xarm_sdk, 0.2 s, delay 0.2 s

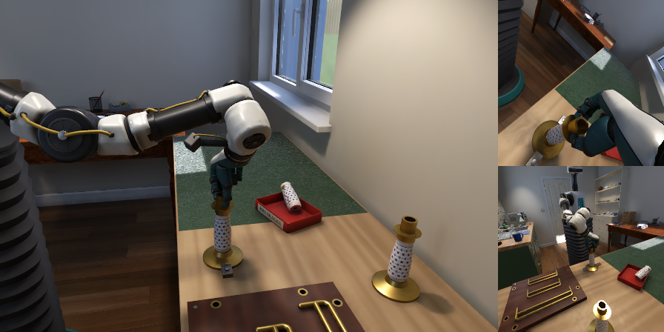R 544 -366 165, 0 0 -100, 12 99 0, 25, tips 15 26 125, 24 66 126, 7 67 125, -10 40 66, -22 39 60. Base. Camera 240 -1007 526, 47 80 -37, 87 -49 2
arm.set_servo_cartesian([544.3, -365.8, 164.9, 179.8, -0.2, 172.8])
arm.set_gripper_position(226)
arm.move_thumb(15.1, 26.3, 124.7)
arm.move_index(23.7, 66.4, 126.1)
arm.move_middle(6.6, 67.1, 125.3)
arm.move_ring(-10.0, 40.2, 65.8)
arm.move_little(-21.6, 39.0, 59.5)
base.move(0.0, 0.0, 0.0)

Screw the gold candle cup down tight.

arm.set_servo_cartesian([544.0, -366.3, 164.6, 179.9, 0.1, 153.8])
arm.set_gripper_position(60)
arm.move_thumb(16.8, 45.4, 118.7)
arm.move_index(22.7, 55.3, 123.1)
arm.move_middle(6.3, 59.3, 122.3)
arm.move_ring(-10.0, 40.2, 62.8)
arm.move_little(-20.6, 39.1, 56.5)
base.move(0.1, 0.0, 0.0)
